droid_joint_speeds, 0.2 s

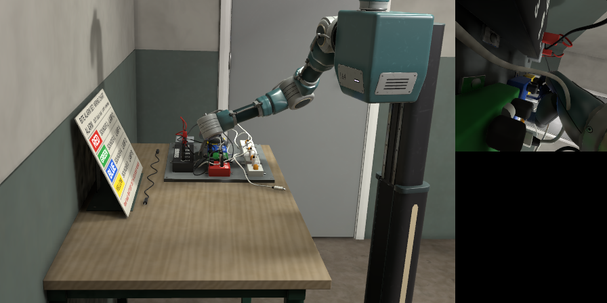R joints -4 52 -12 84 -10 -101 46, 282 -606 40, -73 -45 -51, 51 -86 2, 11, tips 16 28 106, 17 65 108, 7 44 67, -10 43 58, -22 42 53. Torso joints 809. Base. Camera 774 1261 591, -26 -92 -29, -97 26 3

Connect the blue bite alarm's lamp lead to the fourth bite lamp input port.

[0.00, 0.00, 0.00, 0.01, 0.00, -0.01, 0.00, 0.89, 0.002, 0.005, 0.000, 0.000, 0.000, 0.000, -0.005, 0.001, 0.016, 0.000, -0.013, 0.017, 0.002, -0.010, 0.016, 0.000, 0.000, 0.000, 0.00]
